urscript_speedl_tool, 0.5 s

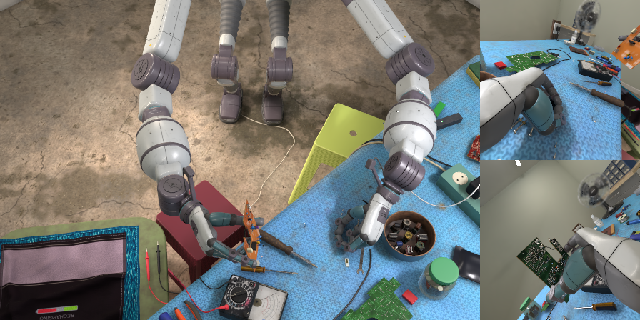R 33 1232 607, 98 5 -18, -16 -20 -97, 69, tips 21 -5 154, 21 119 155, 8 49 133. L 264 1395 700, -71 70 -2, -4 0 100, 0, tips 25 -47 133, 28 -66 135, 9 -54 85. Camera 1397, 0 83 56, 100 0 0

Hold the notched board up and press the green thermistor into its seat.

speedl(in_tool([-0.001, -0.010, 0.008, 0.03, 0.00, 0.01]), a=5) # right
rq_move(139) # right
set_thumb([0.000, 0.000, 0.000]) # right
set_index([0.000, 0.000, 0.000]) # right
set_middle([0.000, 0.000, 0.000]) # right
speedl(in_tool([0.009, 0.000, 0.004, 0.00, 0.06, 0.00]), a=5) # left
rq_move(255) # left
set_thumb([0.000, 0.000, 0.000]) # left
set_index([0.000, 0.000, 0.000]) # left
set_middle([0.000, 0.000, 0.000]) # left
